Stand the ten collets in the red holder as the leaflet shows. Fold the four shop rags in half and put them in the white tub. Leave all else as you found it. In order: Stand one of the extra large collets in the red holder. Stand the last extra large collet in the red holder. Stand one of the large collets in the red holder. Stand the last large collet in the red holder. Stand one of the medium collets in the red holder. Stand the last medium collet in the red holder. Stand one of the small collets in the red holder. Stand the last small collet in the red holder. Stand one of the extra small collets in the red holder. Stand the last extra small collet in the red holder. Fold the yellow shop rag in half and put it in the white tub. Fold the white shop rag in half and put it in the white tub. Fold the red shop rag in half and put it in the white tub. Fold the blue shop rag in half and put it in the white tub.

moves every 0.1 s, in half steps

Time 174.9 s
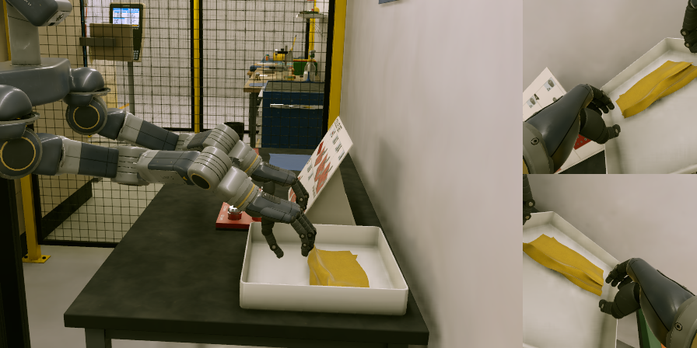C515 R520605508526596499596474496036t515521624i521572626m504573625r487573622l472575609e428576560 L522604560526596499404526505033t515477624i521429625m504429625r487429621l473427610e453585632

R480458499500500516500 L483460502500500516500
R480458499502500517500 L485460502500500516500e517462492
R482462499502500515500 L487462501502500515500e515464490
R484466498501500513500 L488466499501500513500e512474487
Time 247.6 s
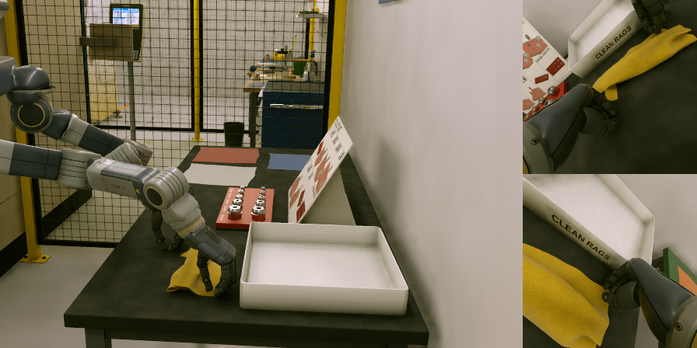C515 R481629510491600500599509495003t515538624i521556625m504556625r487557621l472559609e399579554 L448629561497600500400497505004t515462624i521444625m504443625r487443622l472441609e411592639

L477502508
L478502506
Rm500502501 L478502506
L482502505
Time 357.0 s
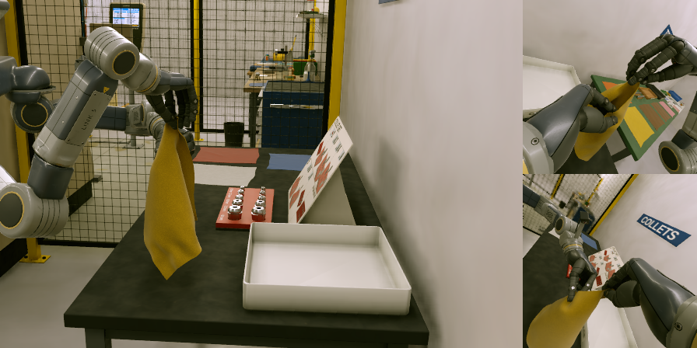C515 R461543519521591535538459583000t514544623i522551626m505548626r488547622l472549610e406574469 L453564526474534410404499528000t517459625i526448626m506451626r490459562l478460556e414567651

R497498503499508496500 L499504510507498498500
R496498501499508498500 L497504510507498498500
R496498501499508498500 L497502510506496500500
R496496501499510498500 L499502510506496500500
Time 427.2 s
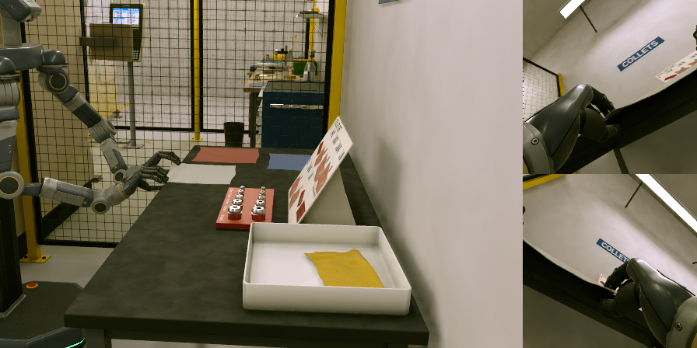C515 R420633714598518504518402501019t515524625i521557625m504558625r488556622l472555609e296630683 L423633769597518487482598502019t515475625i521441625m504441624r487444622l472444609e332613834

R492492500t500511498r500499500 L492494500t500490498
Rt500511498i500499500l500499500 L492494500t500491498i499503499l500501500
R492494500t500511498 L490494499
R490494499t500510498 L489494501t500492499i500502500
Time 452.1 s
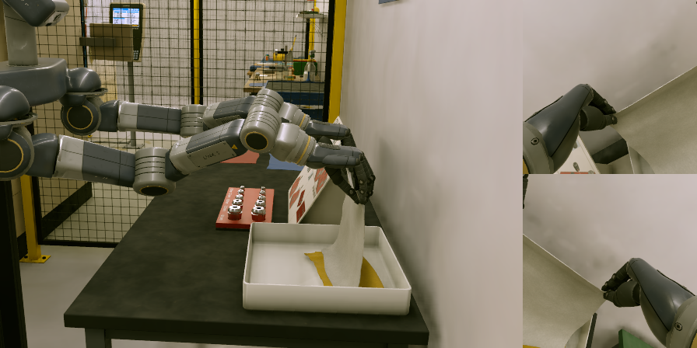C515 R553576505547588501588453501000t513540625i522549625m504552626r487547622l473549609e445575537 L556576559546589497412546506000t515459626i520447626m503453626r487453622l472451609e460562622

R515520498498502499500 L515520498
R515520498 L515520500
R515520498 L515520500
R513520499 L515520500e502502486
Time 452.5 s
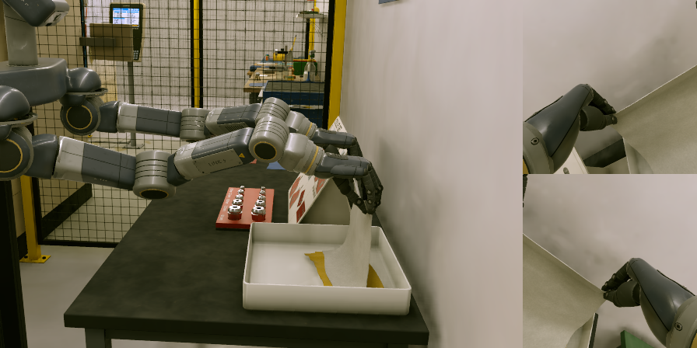C515 R557581505547588500588453500000t513540625i522549625m504552626r487547622l473549609e446576535 L560581558546589497412547507000t515459626i520447626m503453626r487453622l472451609e460564619

R513520499 L513520499e501500488
R513520497 L513520499
R513522497 L513522499
R513522499 L513524499
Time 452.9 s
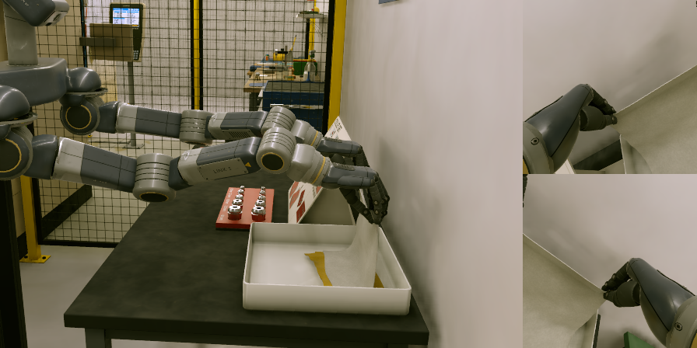C515 R561586505547588500588453500000t513540625i522549625m504552626r487547622l473549609e447577533 L563586558546589497412546507000t515459626i520447626m503453626r487453622l472451609e460565617

R511522499e505498489 L510524501500498500500
R511522499e505498489 L510522501
R511522499e506500487 L510522501
R511524499 L510522501
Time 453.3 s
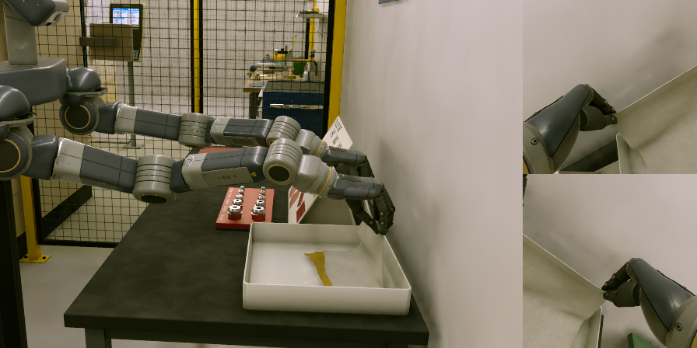C515 R564591504547588500588453500000t513540625i522549625m504552626r487547622l473549609e447577531 L566591558546589497412546506000t515459626i520447626m503453626r487453622l472451609e460566614

R511524499 L510522501
R511522499 L510522501
R509520498 L508520500
R507518498 L508518500
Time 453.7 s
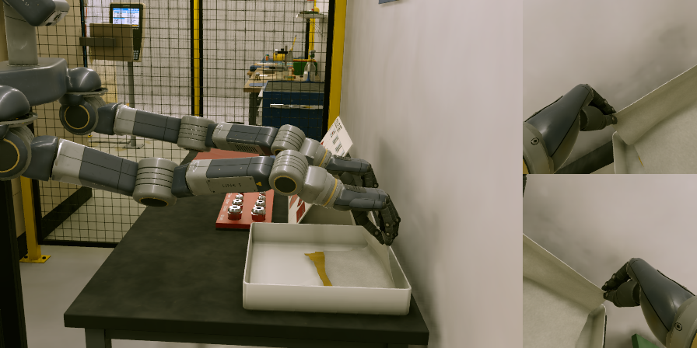C515 R567596504547588500588453500000t513540625i522549625m504552626r487547622l473549609e448578529 L569596558546589497412546506000t515459626i520447626m503453626r487453622l472451609e460568611

R504514499 L506514500
R502508499 L502508501
R500502500 L498504501
L498500501
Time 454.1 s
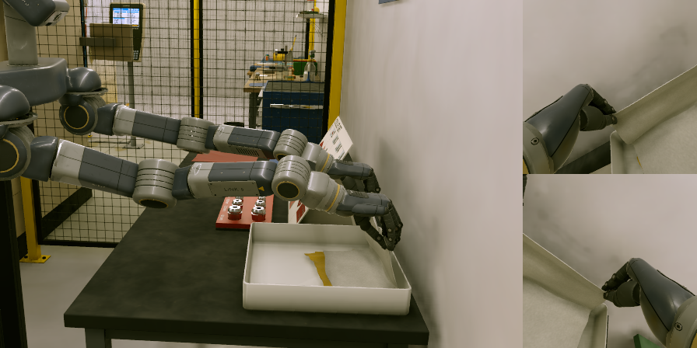C515 R568598504547588500588453500000t513540625i522549625m504552626r487547622l473549609e448578527 L570598558546589497412546506000t515459626i520447626m503453626r487453622l472451609e460569609

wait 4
R496498499 L496498501
hold
R496498499
hold
L496498501
hold
hold
hold
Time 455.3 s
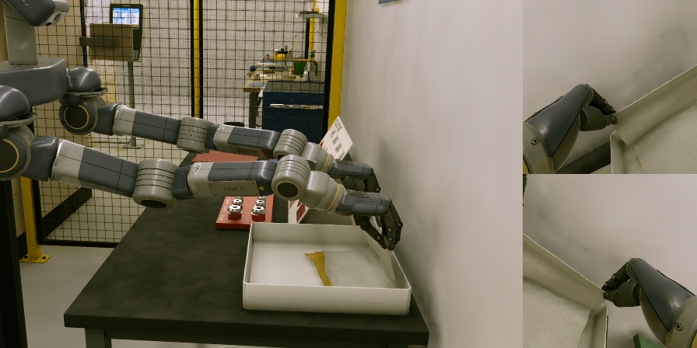C515 R568598504547588500588453500000t513540625i522549625m504552626r487547622l473549609e448578527 L570598558546589497412546506000t515459626i520447626m503453626r487453622l472451609e460569609

R492502500 L491504502
R487508501 L485508502501500498500
R481516501 L479514502
R477520500501500498500 L474520503
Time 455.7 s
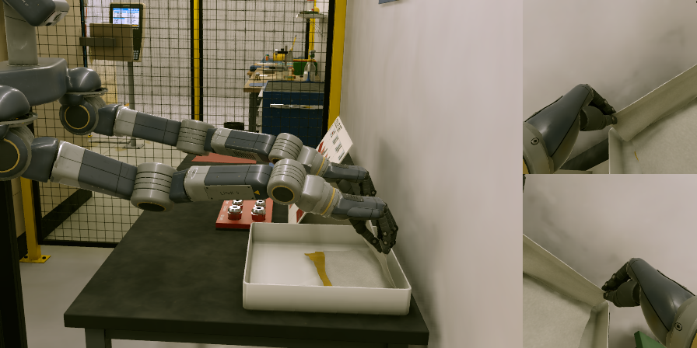C515 R566600504547588500588453500000t513540625i522549625m504552626r487547622l473549609e447581529 L568600558547588498412547506000t515459626i520447626m503453626r487453622l472451609e459571612

R475522501 L473522501
R475522499 L473522501499500498500
R475522499 L473522501
R477522500501500498500 L475522501e496510515
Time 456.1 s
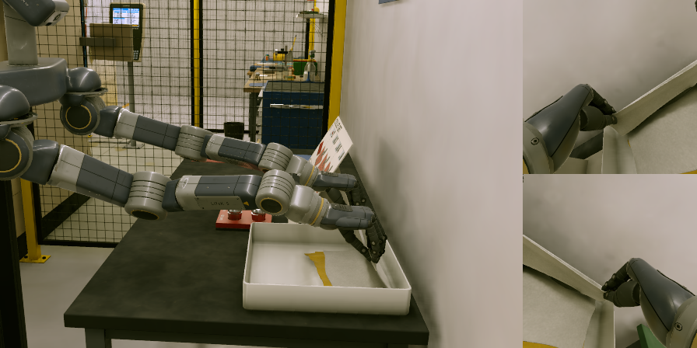C515 R561606504548588500588452500000t513540625i522549625m504552626r487547622l473549609e443587532 L562606558548588497413548506000t515459626i520447626m503453626r487453622l472451609e458576617

R477524500 L475522501e496510513
R477524500 L475522499501502498500
R477524500500498500500 L475524499
R477524502e486516506 L477524500
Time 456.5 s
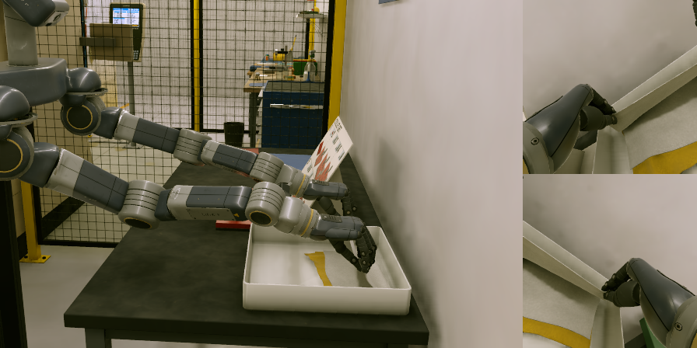C515 R556611505549587500587451501000t513540625i522549625m504552626r487547622l473549609e440592533 L557611558549587497413549506000t515459626i520447626m503453626r487453622l472451609e456579621

R477524500501500498500 L477522500
R479522500 L477524500501500498500
R479522500 L477522500501502498500
R482518499 L479520500
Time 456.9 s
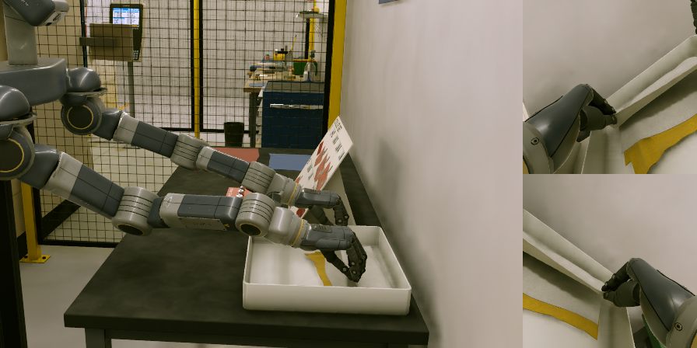C515 R552617505549587500587451500000t513540625i522549625m504552626r487547622l473549609e435597535 L553617558550587497414550507000t515459626i520447626m503453626r487453622l472451609e454584623

R485516500 L485514500
R490510499 L490510499498500499500
R494504500 L494504500
hold
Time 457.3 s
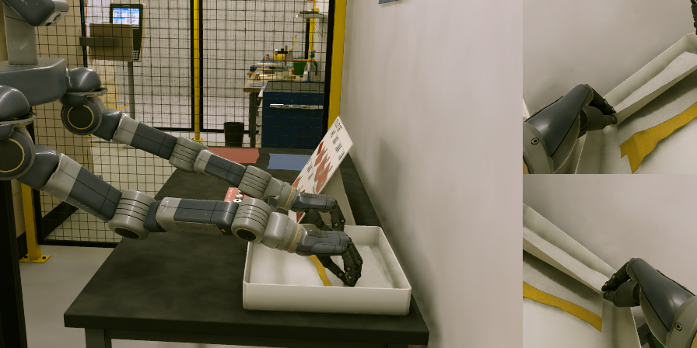C515 R550619505549587500587451500000t513540625i522549625m504552626r487547622l473549609e434599535 L551619558550587496414550507000t515459626i520447626m503453626r487453622l472451609e453586624

hold
R498498499
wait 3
R494504500499500496500 L492504500501500496500
R489510501500500494500 L488508499502500494500
R487512501500500492500 L486512498500500494500
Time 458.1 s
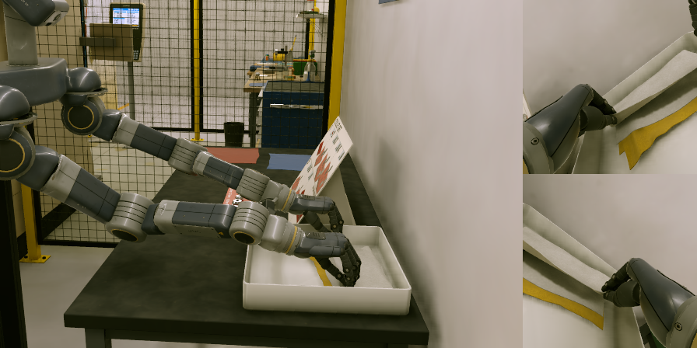C515 R550620505551586500586449501000t513540625i522549625m504552626r487547622l473549609e432601535 L550620558552586496415552507000t515459626i520447626m503453626r487453622l472451609e452588625

R490510499500500492500 L487510501500500494500
R489512501500500494500 L487512501500500494500
R489510501500500494500 L488510499500502494500
R494506500 L490506499
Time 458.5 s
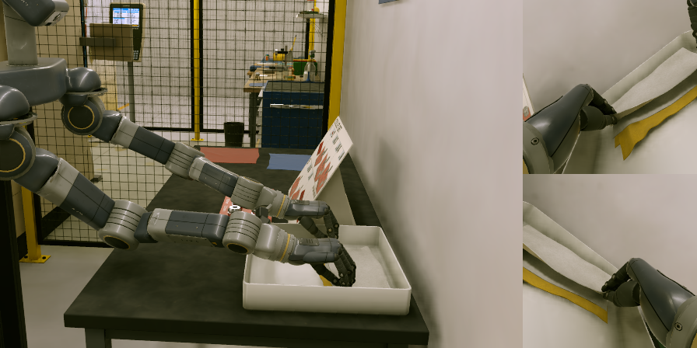C515 R548622505556583500583444501000t513540625i522549625m504552626r487547622l473549609e428606534 L548622558556583496417556507000t515459626i520447626m503453626r487453622l472451609e450591626

hold
L498498499
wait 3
R498498501 L498498499
hold
R498500501
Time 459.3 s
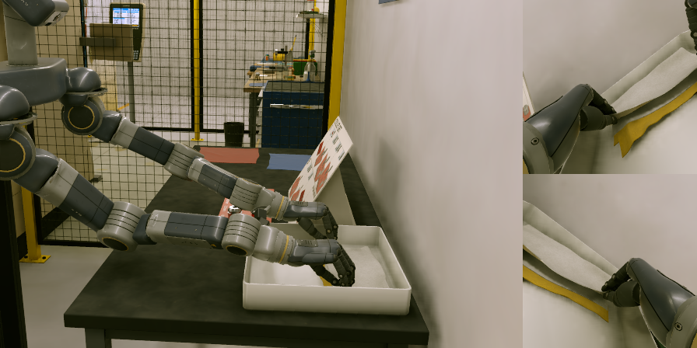C515 R548623505556583500583444501000t513540625i522549625m504552626r487547622l473549609e428606534 L548623558556583495418556508000t515459626i520447626m503453626r487453622l472451609e450592626

hold
L498498499
R498498499
Rt504515494i498493497m500496497r500502500l499502500 Lt502483494i500512496m501503497r500498500l500498500
Rt503505498i499502500m500503499r500508500l499505500 Lt501495498i501500500m501494499r500492500l499494500
Rt503492499i500512500m500511499r500515500l499515500 Lt500508499i500491500m500484501r499481502l499483501
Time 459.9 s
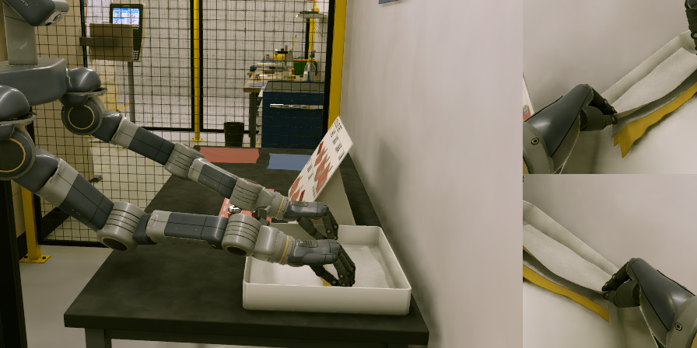C515 R548623505556583500583444501000t512540625i522549625m504553626r488549622l472551609e428606534 L548623558556583495418556508000t515459626i522447626m503451625r487451622l472449609e450592626

Rt503489499i499516501m500512499r500516500l500517500 L498498499t500513498i499487500m501487500r500487500l500482500
Rt503487500i499516499m500510500l501512500 Lt500514498i499485499m500487499r501492499l501489500
Rt500492500i499509499r500506500l501506500 Lt500509499i500493499m500494499r501496499l501495499
Rt500497500 Lt500503500
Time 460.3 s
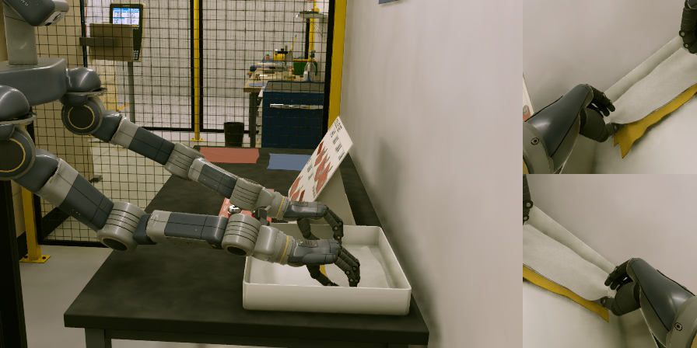C515 R548623505556583500583444501022t515528624i521566625m504565625r487565622l473567609e428606534 L548623558556583495418556508023t515472624i521433626m504435625r488437622l472433610e450591626

Ri500499500 Lr500497500
Rt500501500 Li500501500
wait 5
R496498501 L496498501
R492498500 L492498500
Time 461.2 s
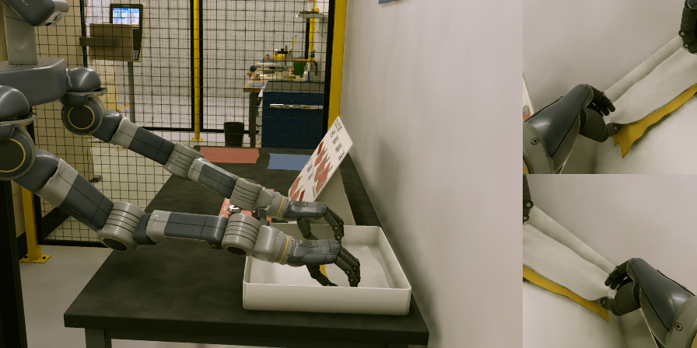C515 R548623505556583500583444501022t515528624i521565625m504565625r487566622l473568610e428606534 L548623558556583495418556508023t515472624i521435626m504434625r487434622l472432609e450592626

R485496500 L485496500e501498504
R479496500 L479496500e498500508
R475494499 L477494502e495504509
R475496501 L475496501e493506509
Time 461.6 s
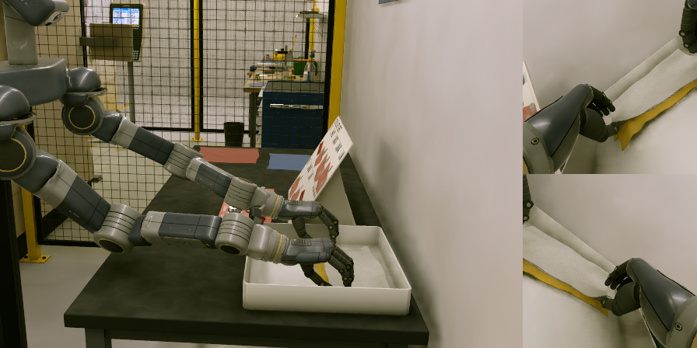C515 R544622505556583500583444501022t515529624i521565625m504565625r487566622l473568610e425608535 L544622558556583495418556507023t515472624i521435626m504434625r487434622l472432609e449592628

R477496502 L477496500e494506507
R479496500 L479496500e496504507
R484498500 L483498502
R487498501 L485498500
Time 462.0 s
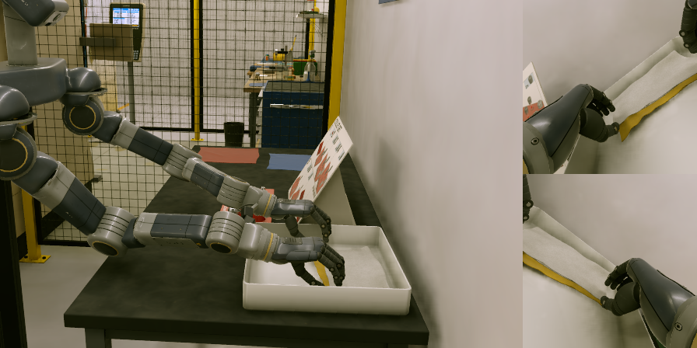C515 R540622505556583500583444501022t515529624i521565625m504565625r487566622l473568610e422610536 L540622558556583495418556508023t515472624i521435626m504434625r487434622l472432609e447593630

R491498502
L496498501
hold
L498498499
hold
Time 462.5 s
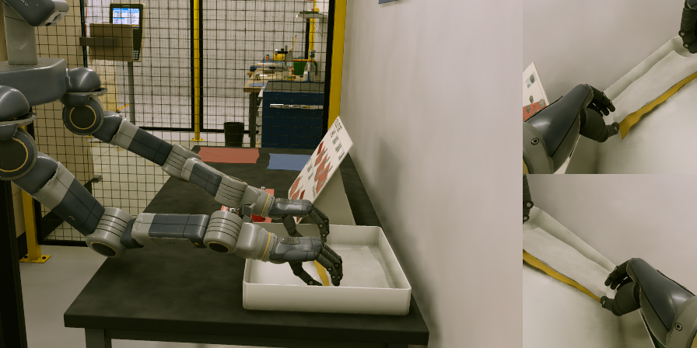C515 R539622506556583500583444501022t515529624i521565625m504565625r487566622l473568610e421610536 L539622558556583496417556508023t515472624i521435626m504434625r487434622l472432609e447594631

R496490499499500502500 L496490499499500502500
R492478500500500506500e515480514 L494478500500500506500
R487462501501500513500e523466521 L491462502501500511500
R483448502500498516500e532458521 L487450501502500517500
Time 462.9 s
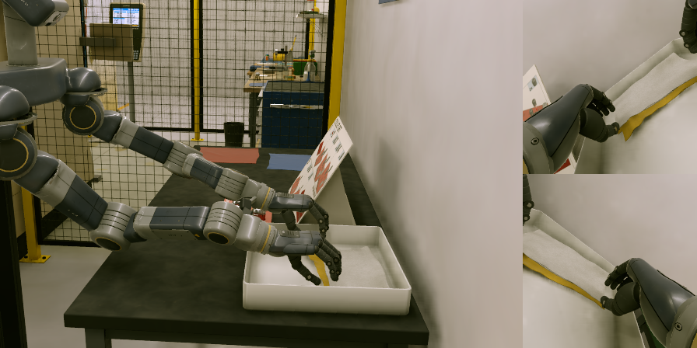C515 R538618506552585500585448500022t515529624i521565625m504565625r487566622l473568610e423607539 L538617558552585496415552508023t515472624i521435626m504434625r487434622l472432609e448591631

R479440500500498521500 L484442500502502521500
R477440500500500523500 L480440499502502521500
R475440499500500523500 L481440501502502521500e521450500
R475440499500498523500 L479440500502502521500e519448497
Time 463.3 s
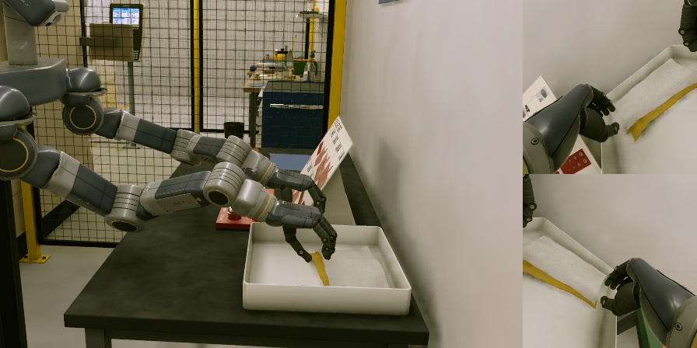C515 R533605506538593501593462501022t515529624i521565625m504565625r487566622l473568610e430597543 L534605559538593497408538509023t515472624i521435626m504434625r487434622l472432609e453581632

R477442500500498521500 L481442501502502521500e517454492
R477448500499500518500 L482448499501502519500e515460490
R481458501500500516500 L485458500500500515500
R485468500501498513500 L488466499501500511500
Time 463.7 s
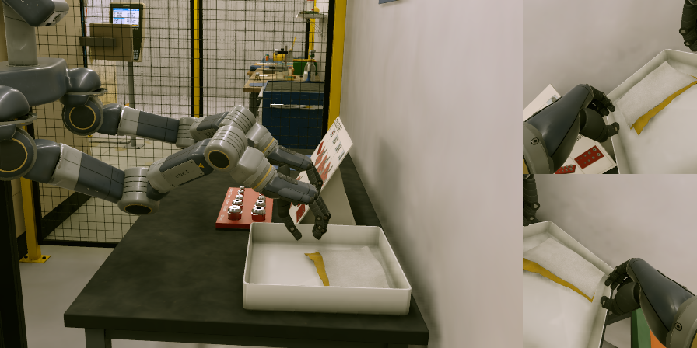C515 R528594506524597501597476502022t515529624i521565625m504565625r487566622l473568610e436587544 L530594559524597497404524510023t515472624i521435626m504434625r487434622l472432609e456572631

R490480499500498506500 L492478498502502509500
R494492500499500502500
R498496499 L498496501500500500500
L498498501
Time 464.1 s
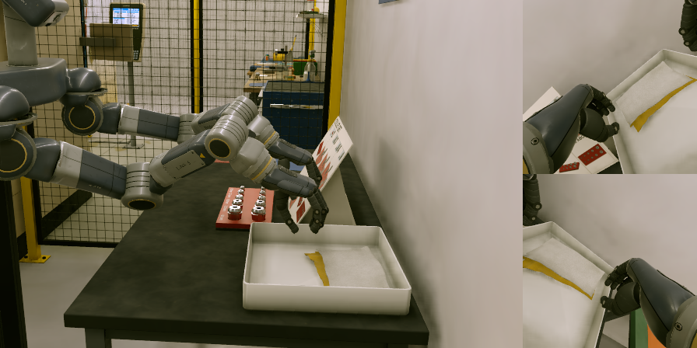C515 R526592506521598501598479502022t515529624i521565625m504565625r487566622l473568610e438585544 L529592559520598498403520512023t515472624i521435626m504434625r487434622l472432609e457570630

hold
hold
B499500500
B492503500
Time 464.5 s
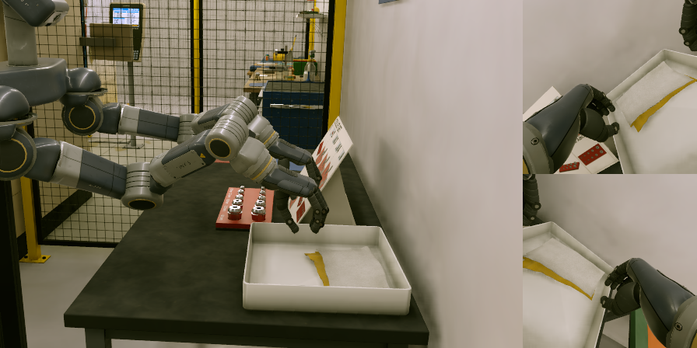C515 R526592506521598501598479502022t515529624i521565625m504565625r487566622l473568610e438585543 L529592559521598497403521511023t515472624i521435626m504434625r487434622l472432609e456570630

B478507500
B464511500
B453513500
B449515501
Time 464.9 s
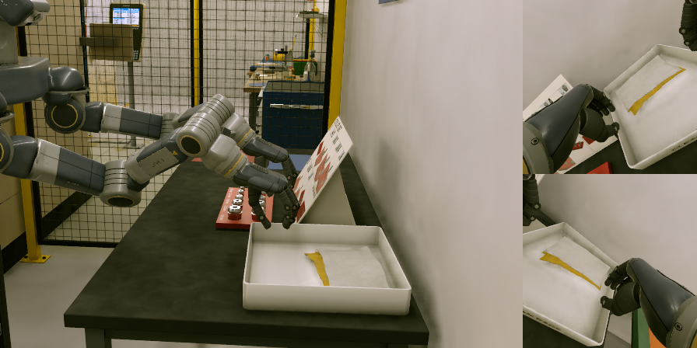C515 R509591512521598501598479502022t515529624i521565625m504565625r487566622l473568610e424585549 L512591565521598497403521511023t515472624i521435626m504434625r487434622l472432609e442570635

B451515501
B458513500
B470509500
B486504500
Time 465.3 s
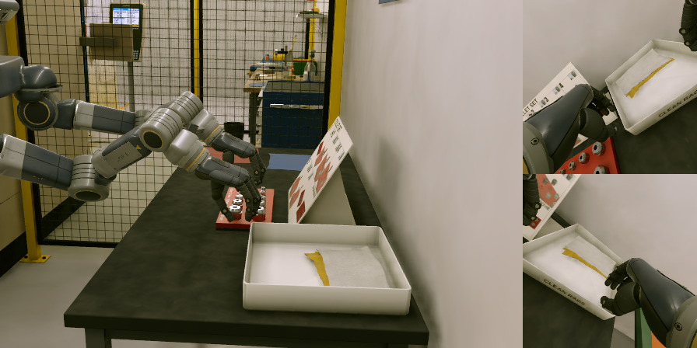C515 R493591519521598501598479503022t515529624i521565625m504565625r487566622l473568610e406585555 L495591571521598497403521511023t515472624i521435626m504434625r487434622l472432609e424570642

B497502500
B500504500
B498509500
B496515500
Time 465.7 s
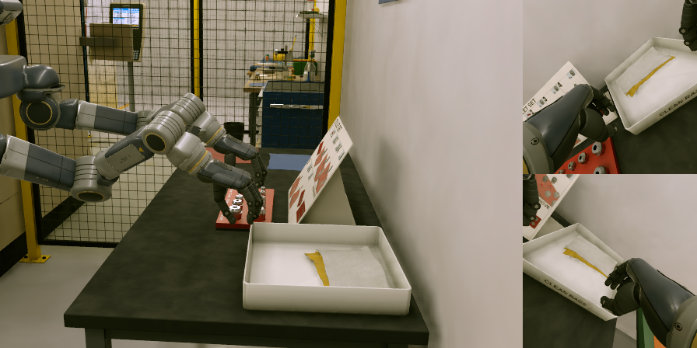C515 R494593520521598501598479502022t515529624i521565625m504565625r487566622l473568610e405585557 L496593573520598498403520511023t515472624i521435626m504434625r487434622l472432609e423570644

B495520500
B493523500
B492527500
B492532500
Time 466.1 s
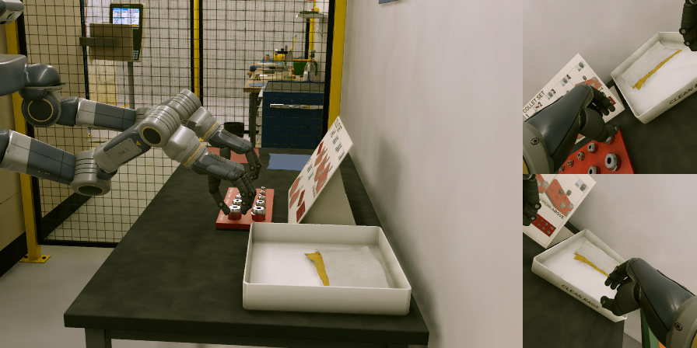C515 R491592532521598501598479502022t515529624i521565625m504565625r487566622l473568610e402585567 L493592584521598498403521511023t515472624i521435626m504434625r487434622l472432609e421570654

B491536500
B490539501
B488543501
B487547500
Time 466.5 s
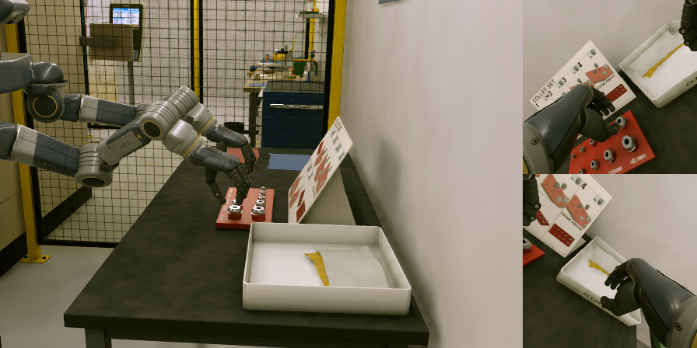C515 R487592550521598501598479502022t515529624i521565625m504565625r487566622l473568610e399585585 L489592603521598498403521511023t515472624i521435626m504434625r487434622l472432609e417570672

B487551500
B486554500
B485556501
B485559501
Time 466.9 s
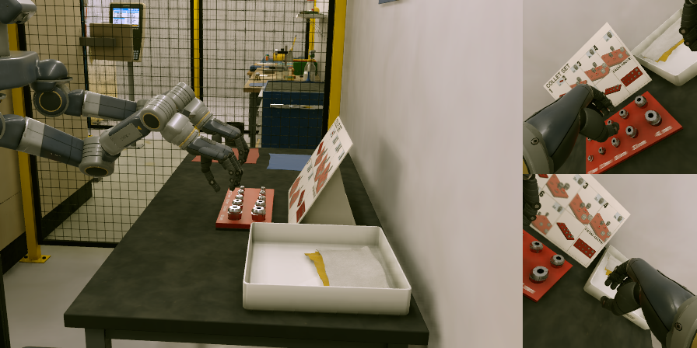C515 R482592575521598501598479503022t515529624i521565625m504565625r487566622l473568610e393585609 L484592628521598498403521511023t515472624i521435626m504434625r487434622l472432609e412570695

B484561500
B483564500
B482566501
B482568500
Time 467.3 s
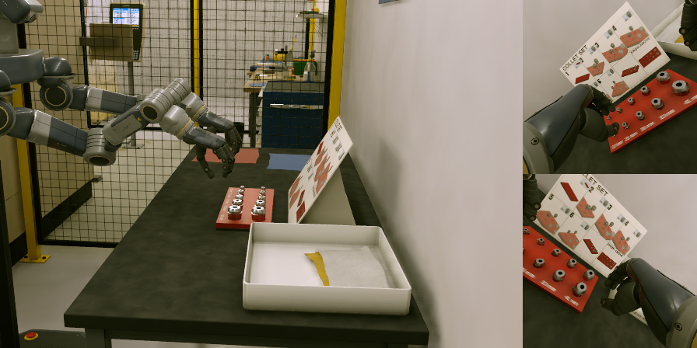C515 R475592604521598501598479503022t515529624i521565625m504565625r487566622l473568610e387585637 L478592657521598498403521511023t515472624i521435626m504434625r487434622l472432609e406570724

B482569500
B482570500
B481570501
B481571501
